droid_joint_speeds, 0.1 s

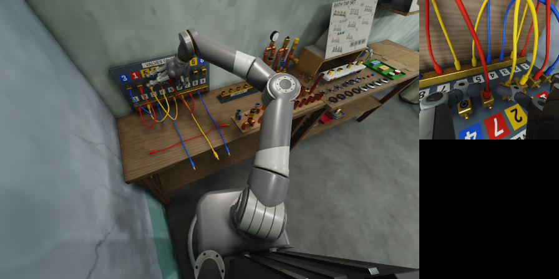R joints 28 70 93 79 -87 76 -73, 738 279 183, 26 47 -84, -28 87 40, 27, tips 0 -26 158, 30 124 157, 0 24 160, -30 118 163. Torso joints 634. Base. Camera 11 149 692, 56 -6 -83, -11 -99 0

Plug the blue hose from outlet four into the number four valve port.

[0.36, -0.37, 0.17, 0.51, 0.05, 0.05, 0.31, 0.82, 0.000, 0.000, 0.000, 0.000, 0.000, 0.000, 0.000, 0.000, 0.000, 0.000, 0.000, 0.000, -0.001, 0.000, 0.000, 0.00]
